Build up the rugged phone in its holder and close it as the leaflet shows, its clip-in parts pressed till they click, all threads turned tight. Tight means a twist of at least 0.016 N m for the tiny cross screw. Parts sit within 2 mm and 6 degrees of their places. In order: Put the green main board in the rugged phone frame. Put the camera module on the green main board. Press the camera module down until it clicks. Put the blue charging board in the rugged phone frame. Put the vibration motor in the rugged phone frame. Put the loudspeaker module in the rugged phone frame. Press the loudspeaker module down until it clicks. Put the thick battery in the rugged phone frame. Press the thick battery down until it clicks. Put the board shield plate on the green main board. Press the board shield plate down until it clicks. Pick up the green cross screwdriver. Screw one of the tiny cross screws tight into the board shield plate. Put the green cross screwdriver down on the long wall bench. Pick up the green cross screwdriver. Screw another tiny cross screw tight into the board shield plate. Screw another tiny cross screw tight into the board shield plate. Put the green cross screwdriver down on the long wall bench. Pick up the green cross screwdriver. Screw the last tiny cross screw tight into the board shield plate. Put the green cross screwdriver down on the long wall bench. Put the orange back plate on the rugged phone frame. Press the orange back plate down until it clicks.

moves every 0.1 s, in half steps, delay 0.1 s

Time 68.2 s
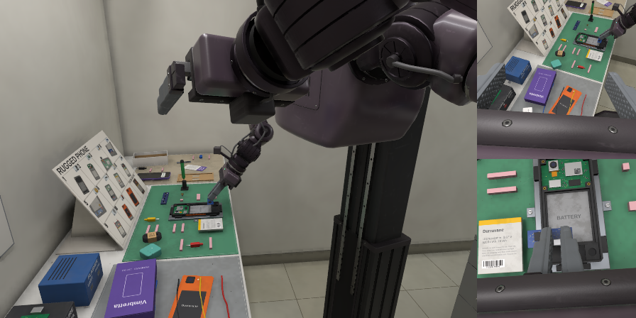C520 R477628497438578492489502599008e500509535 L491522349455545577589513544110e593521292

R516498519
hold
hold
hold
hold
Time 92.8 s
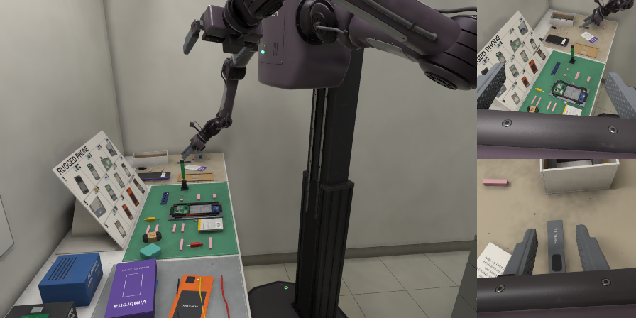C520 R426636628427567483477500597042e496525608 L485506433456545577589513544110e587506376

hold
R501512496500502504491
R500526494502504507488
R501530492502502507500
R501526498
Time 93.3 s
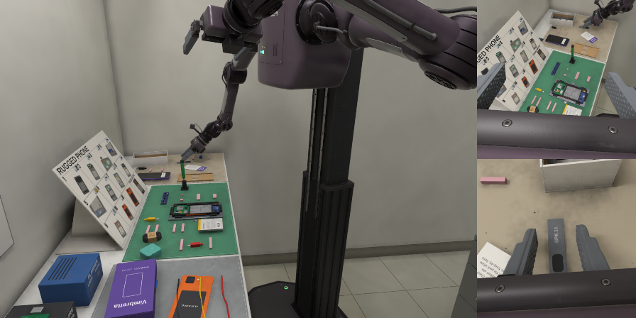C520 R426639628426565484478499598042e497530604 L485506433456545577589513544110e587506376

R504516500
hold
hold
R502506505501502498500
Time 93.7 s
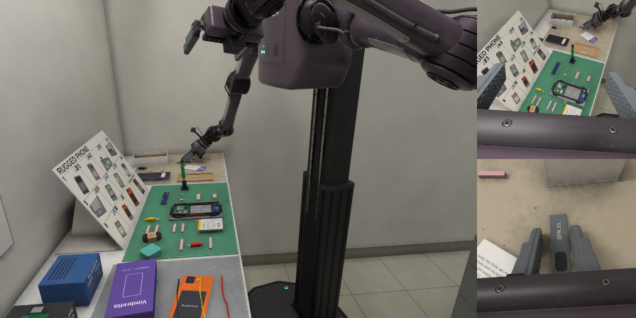C520 R426642627424563484478499598030e500539597 L486506432455545577589513544110e587506376

hold
hold
R502504505
R502502505
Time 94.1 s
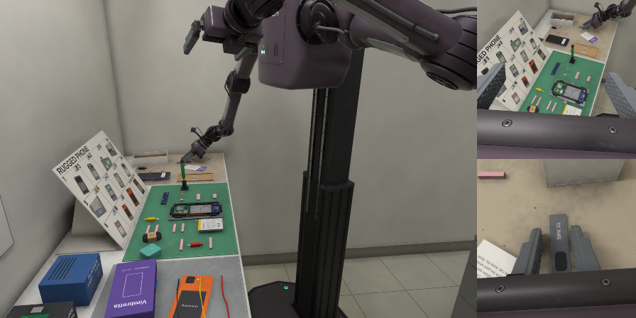C520 R426642627424563484479499598030e500539597 L486506432455545577589513544110e587506376

hold
hold
hold
R502502505503500499497
R503502503503500499496
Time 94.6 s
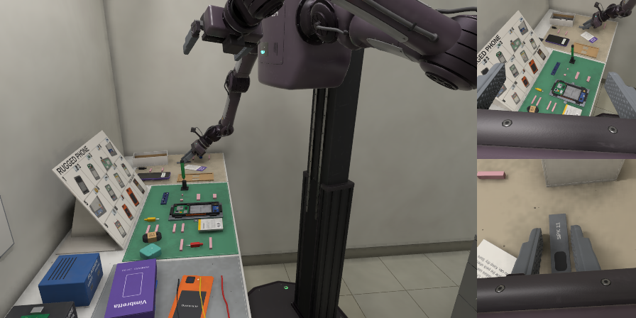C520 R426642627424563484479499598030e500538598 L485506432456545577589513544110e587506376

hold
hold
R502502505502500501497
hold
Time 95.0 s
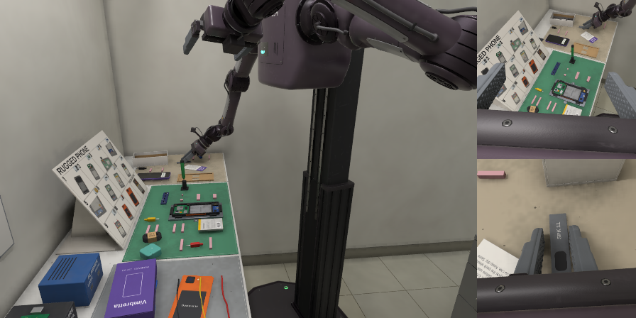C520 R426642627424564484479499598027e500537599 L485506432456545577589513544110e587506376

R500502504501502498497
hold
R500502504502500501497
hold
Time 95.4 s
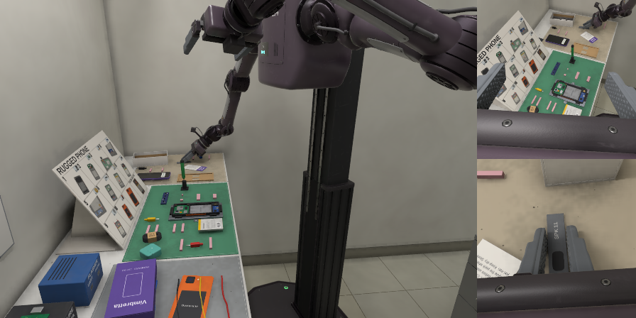C520 R426642627424564485479499598022e500537599 L486506432456545577589513544110e587506376

hold
hold
R498482495e474456531
R498460493500504500500e457414557
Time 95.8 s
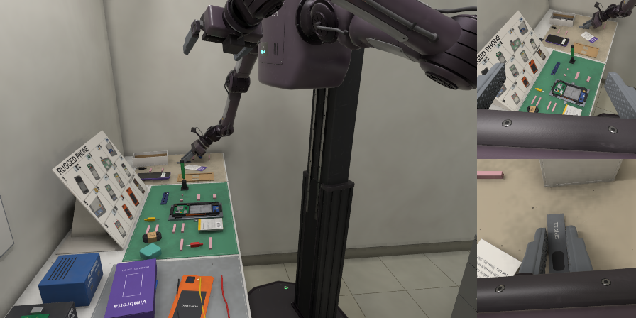C520 R426642627424563484479499598020e498534601 L485506433456545577589513544110e587506376

R503456493502516501500
R501464475502526501500
R499470463501532503500
R496474458501534503500
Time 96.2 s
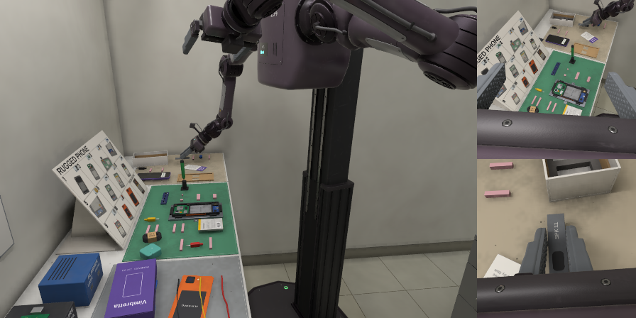C520 R425633623422563497493497600020e492517611 L485506433456545577589513544110e587506376

R495478457501534503500
R494480459500534504500
R495480457500534504500
R495478457499536504500
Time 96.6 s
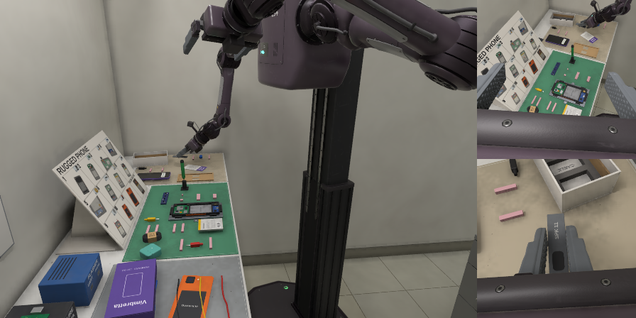C520 R424629614423561518520497598020e490512612 L485506433456545577589513544110e587506376

R497478456499536504500
R498478454499534502500
R496476454497534501500
R496476454497534503500
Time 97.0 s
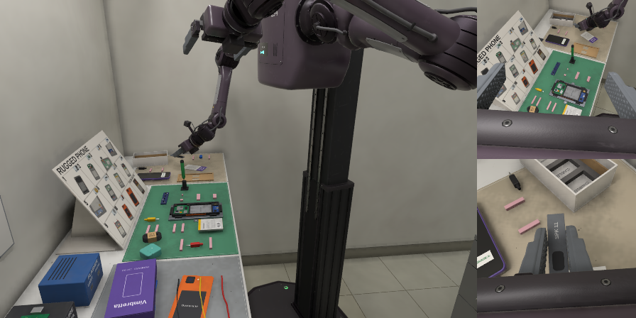C520 R423624604429560538546498589020e489512611 L485506433456545577589513544110e587506376

R499478452497536503500
R499476452496536500500
R497474450496534500500
R500474449496534500500
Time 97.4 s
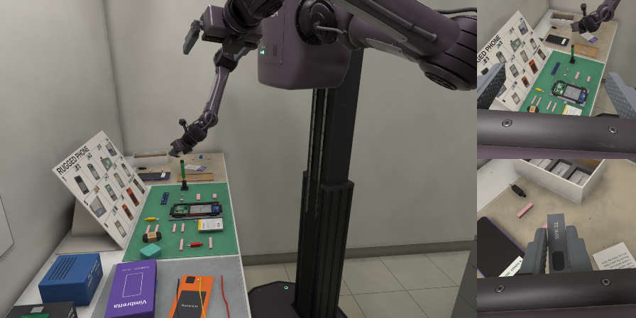C520 R422619593441560554568502573020e488517609 L485506433456545577589513544110e587506376

R500474449496534499500
R499472451496534499500
R502470449496536499500
R503468448497536497500
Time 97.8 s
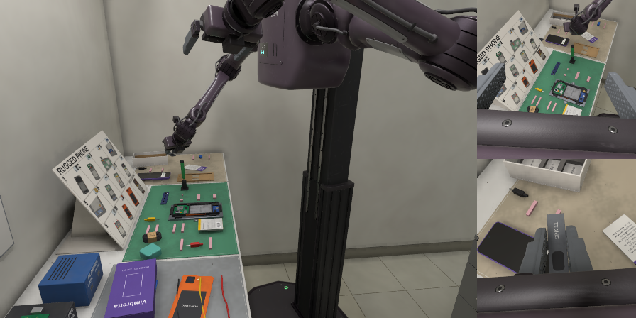C520 R421613581457562565585503553020e492530603 L485506433456545577589513544110e587506376

R503466448495534496500
R505464446495534496500
R507462447497534497500
R506462451500532496500
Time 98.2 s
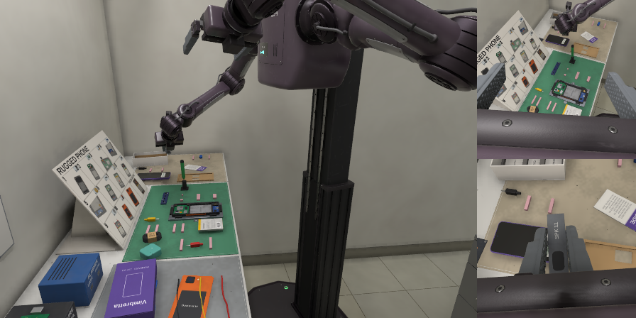C520 R422605569478566572596501528020e493542591 L485506432456545577589513544110e587506376

R504468461500524496500
R504476472499516497500
R505488487500510500500
hold
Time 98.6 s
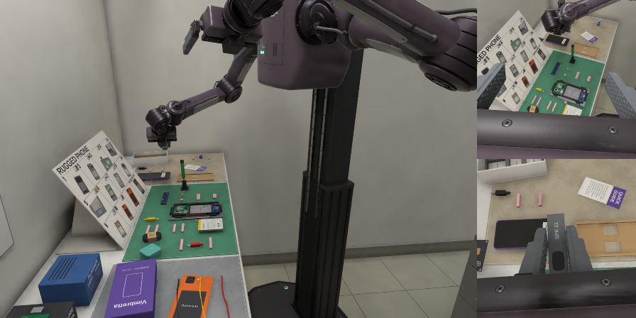C520 R423600561491567574599499513020e490545584 L485506432456545577589513544110e587506376

hold
R501498503
hold
B499504500
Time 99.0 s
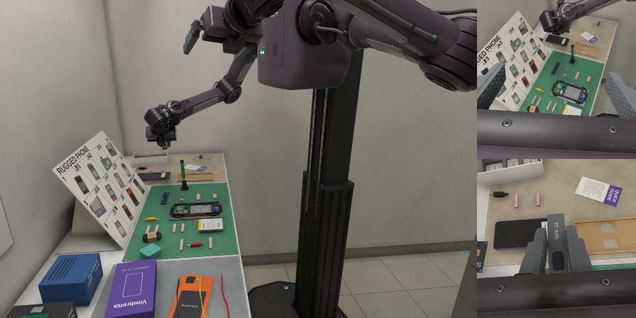C520 R423599561492566574599499511020e490545583 L485506433456545577589513544110e587506376

B495512500
B491522500
B487531500
B483539500
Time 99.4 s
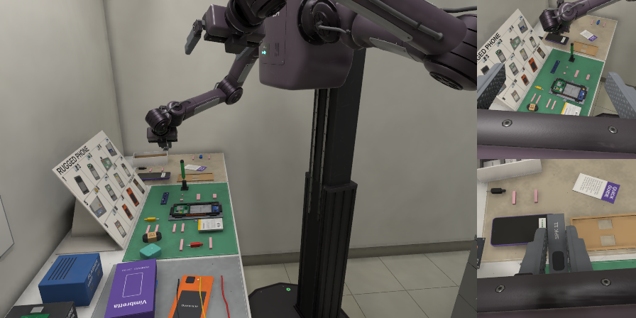C520 R427600557493567574599499511020e496545576 L489506428456546577589513544110e594507369

B480546500
B478551500
B477555500
B476557500
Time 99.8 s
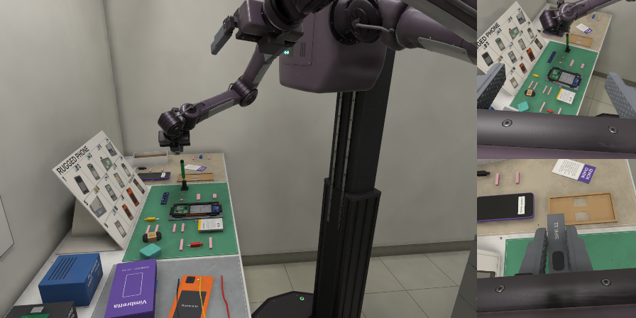C520 R441599541492566574599499511020e508545564 L504506413455545577589513544110e606506356

B475558500
B475557500
B477554500
B479549501
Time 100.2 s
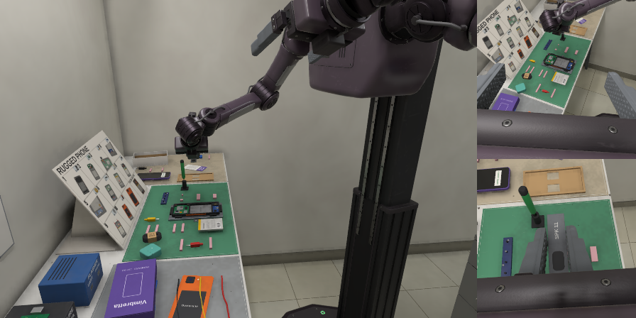C520 R463599518492566574599499511020e532545538 L525506389456545577589513544110e629506331

B482543501
B485536500
B488528499
B492519500
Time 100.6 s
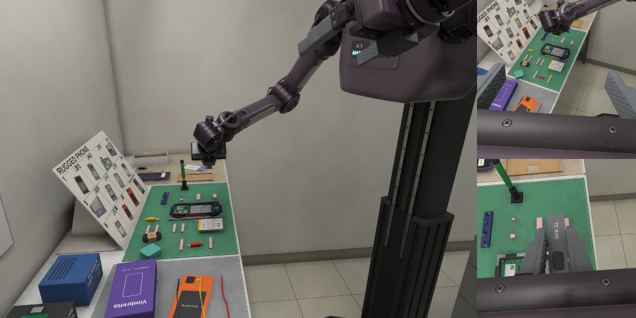C520 R475599504492566574599499511020e542545527 L538506376455545577589513544110e639506320

B496510500
hold
hold
hold
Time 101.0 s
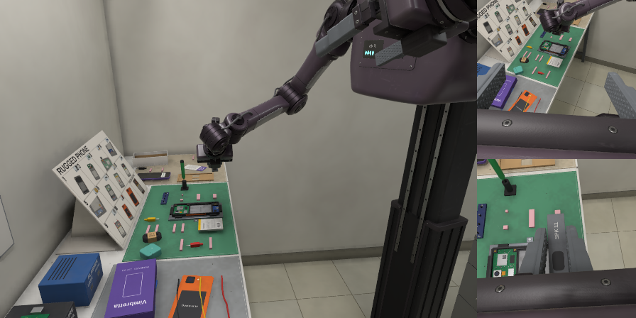C520 R479599501492566574599499511020e546545523 L542506372455545577589513544110e643506315

hold
hold
R504516500
R503538503
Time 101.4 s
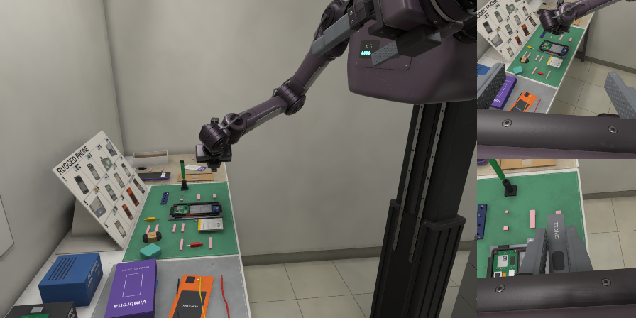C520 R479599501492566574599499511020e546545523 L541506372456545577589513544110e643506316

R502558505
R502572507
R502580507
R502582505
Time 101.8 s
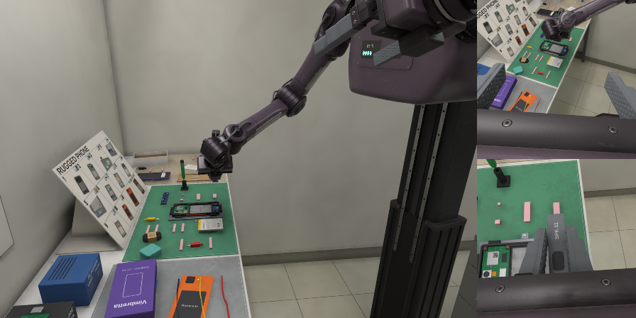C520 R479614502493566575599499511020e545547519 L541506372455545577589513544110e643506316

R504578500
R504570495499500502500
R500552494
R501534498
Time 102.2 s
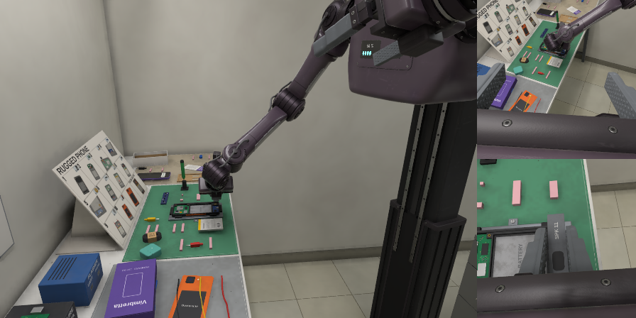C520 R479629501492566575599499511020e543549513 L542506372455545577589513544110e643506316

R501516503
hold
hold
hold
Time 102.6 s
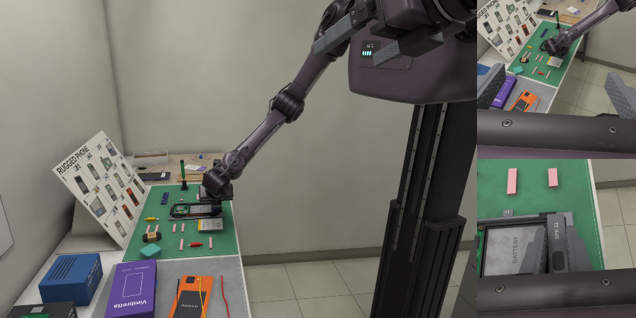C520 R479634501492566575599500511020e543550510 L542506372455545577589513544110e643506316

hold
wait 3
R500500504
hold
hold
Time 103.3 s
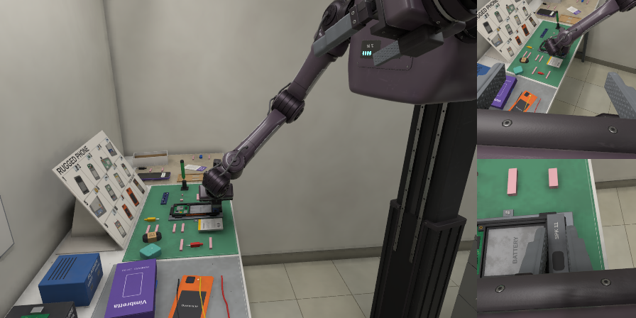C520 R479634502492566574599500511020e543550510 L542506372455545577589513544110e643506316

hold
R500504500
R499508502
R499512502
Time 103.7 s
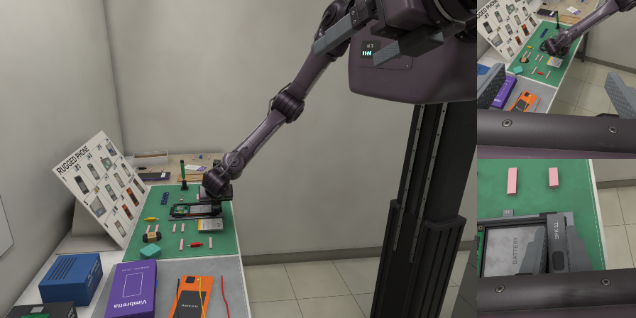C520 R479635502492566574599500511020e542550509 L542506372455545577589513544110e643506316

R499514502
hold
R502502501
hold
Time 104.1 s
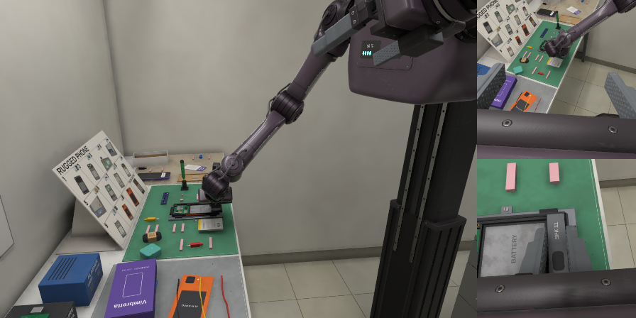C520 R479637502492566574599500511020e542550508 L542506372455545577589513544110e643506316

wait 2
R504498501500502500500
hold
R502500501
hold
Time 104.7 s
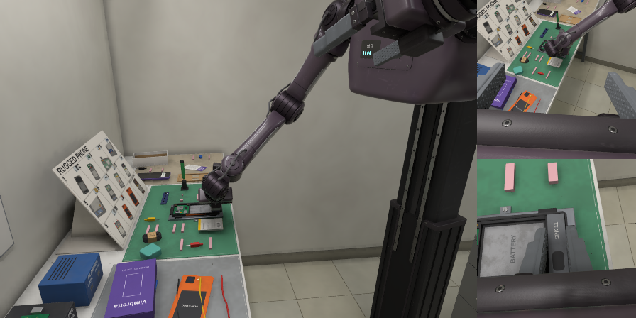C520 R479637501493566575599500510020e542550508 L542506372455545577589513544110e643506316

hold
hold
R502498501
R502498501500498500500
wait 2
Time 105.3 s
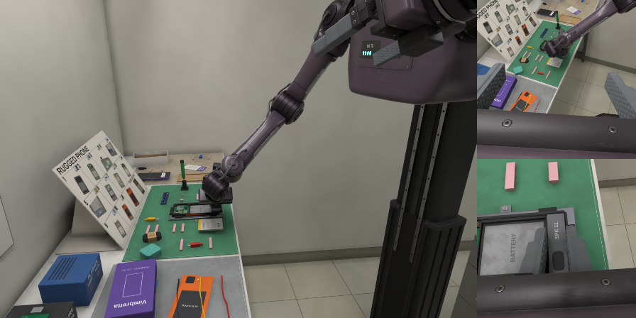C520 R479637501492566575599500511020e542550508 L542506372455545577589513544110e643506316

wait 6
R501498503500500500505
hold
hold
hold
R502498501
R502492501
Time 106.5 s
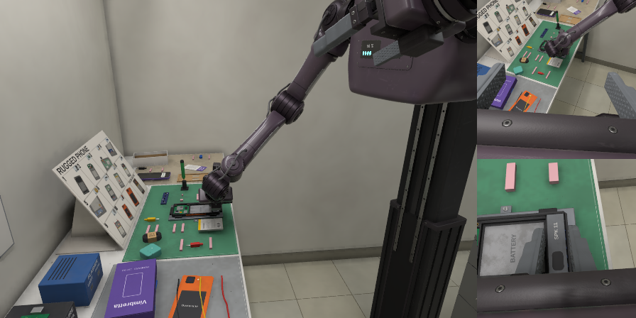C520 R479637501492566575599499511025e542550508 L542506372455545577589513544110e643506316

R501492503500500500475
R501496503
hold
hold
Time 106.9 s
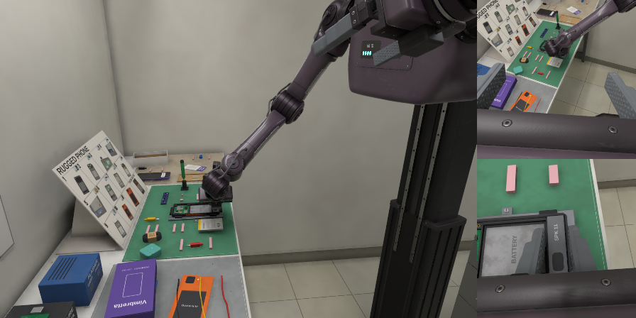C520 R479636501492566575599499511014e542550509 L542506372455545577589513544110e643506316

hold
hold
hold
R500502500
R500508500
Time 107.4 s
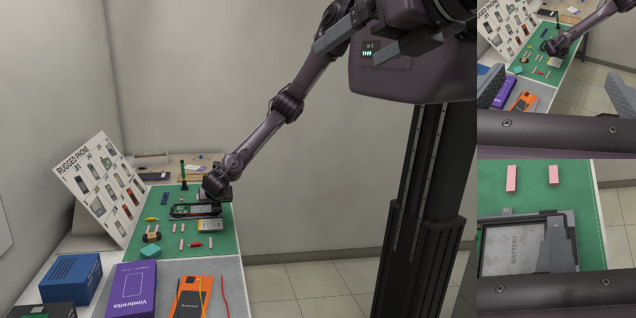C520 R479636501492566575599499511000e542550508 L542506372455545577589513544110e643506316

R502510501
R502510501
R502512501
R504514501
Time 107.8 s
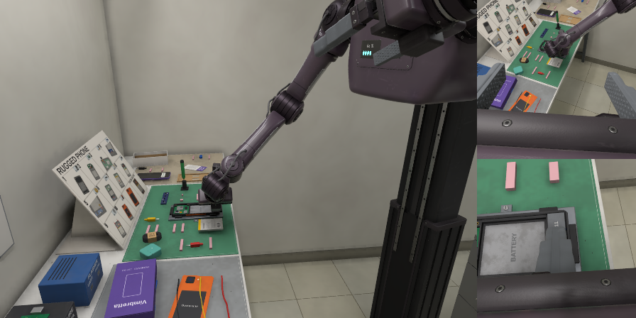C520 R478637501492566575599500511000e541550506 L542506372455545577589513544110e643506316

R503518503
hold
hold
hold
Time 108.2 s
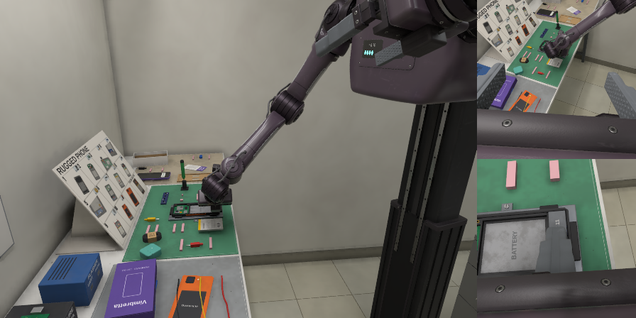C520 R478637500492565576599500510000e540550505 L542506372455545577589513544110e643506316

R505518504
hold
hold
hold
R504498506
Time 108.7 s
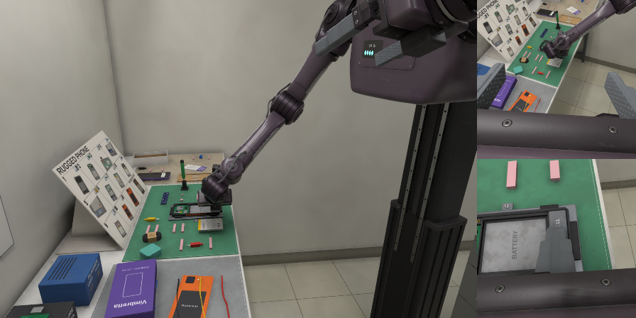C520 R478637500492565576599500510000e540550505 L542506372455545577589513544110e643506316

R505478508496498499540
R503456527500502500540
R508450541504502501540
R512462560510502502540 L507498503
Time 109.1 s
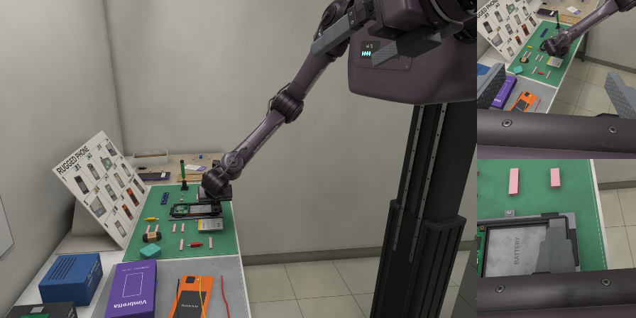C520 R478631504492565576599500510006e543549514 L541506372456545577589513544110e643506316

R512480571512502502540
R510490559510502502540
R506494541506502500540
R503496520504502500540
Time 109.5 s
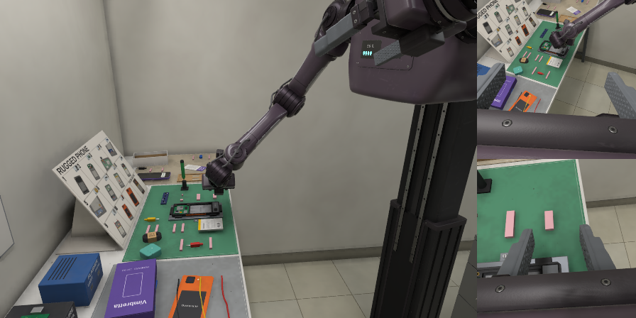C520 R481627517492559580600500509064e545546521 L542506372455545577589513544110e643506316

R502498507502500501527
hold
hold
hold
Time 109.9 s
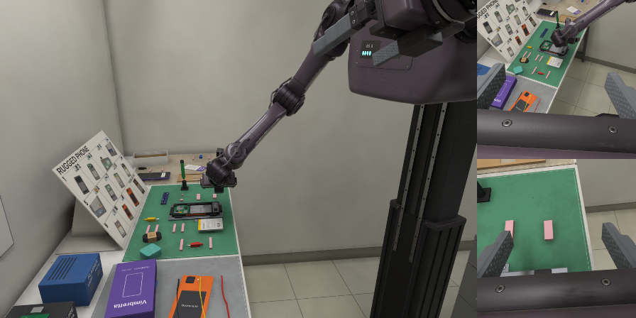C520 R481627518493558581600500509098e545546521 L541506372456545577589513544110e643506316

B503507500
B509519500
B515532500
B520542501
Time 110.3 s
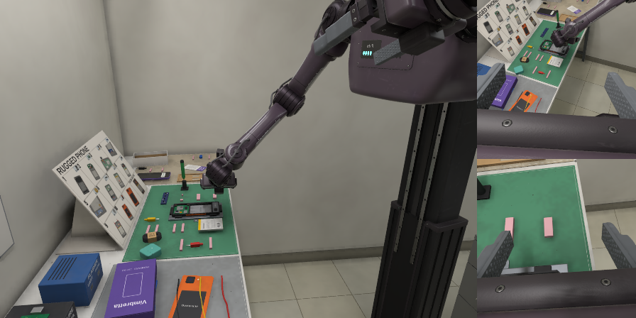C520 R480627514493559581600500509098e544546513 L541506369455546577589513544110e642506307

B523549501
B523552501
B522549501
B520543500
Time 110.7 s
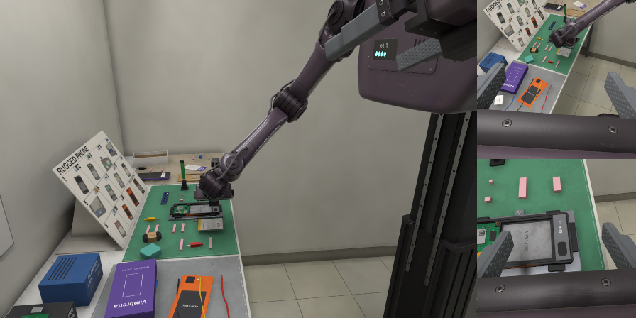C520 R478627487492558581600500509098e542546488 L539507341455545577589512544110e641506283

B515533500
B509521500
B504508500
hold
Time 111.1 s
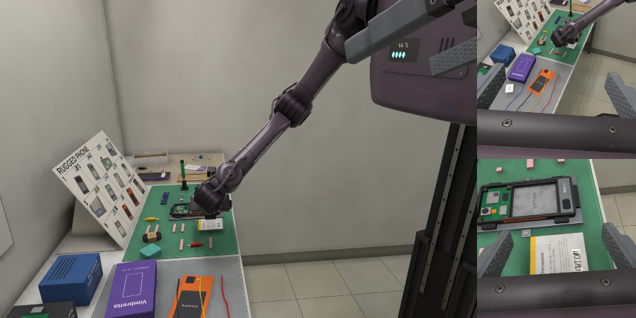C520 R477627473492558581600500509098e541546477 L538506327455545577589513544110e640506272

hold
hold
hold
hold
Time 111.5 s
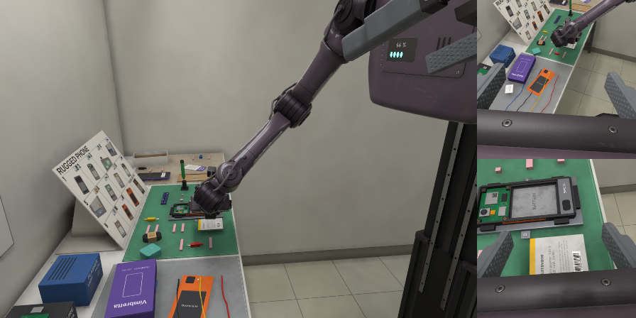C520 R477627475492558581600500509098e541546477 L538506330455545577589513544110e640506272

hold
hold
hold
hold
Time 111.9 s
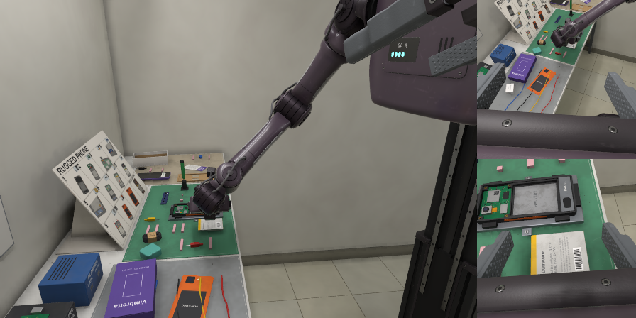C520 R477627474492558581600500509098e541546477 L538506328455545577589513544110e640506272

R499516504
R495532502
R496536499
R500530500
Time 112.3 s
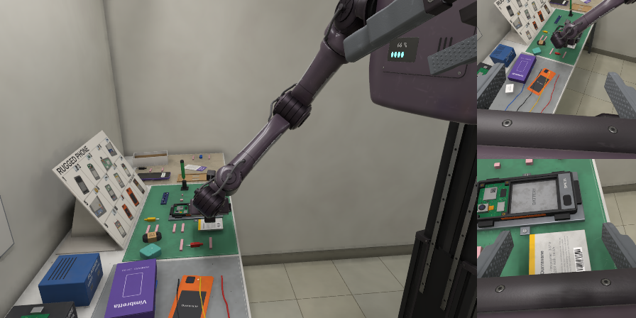C520 R476631475493558581600500509098e539547473 L538506328455545577589513544110e640506272

R502516501
hold
hold
hold
